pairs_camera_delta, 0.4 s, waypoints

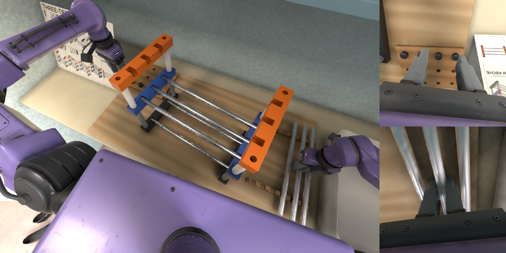R 430 157 582, 0 44 90, 91 38 -18, 15. L -291 -229 623, 0 44 90, -83 -49 25, 49. Base. Head 20 64. Camera 633, 0 -44 -90

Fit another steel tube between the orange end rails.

R: position x=-23 y=-79 z=-138 rotation rx=+0.5 ry=-3.1 rz=-7.2 grip=-15 | L: position x=+0 y=+0 z=+0 | base forward=+0 left=+0 turn_left=+0.0
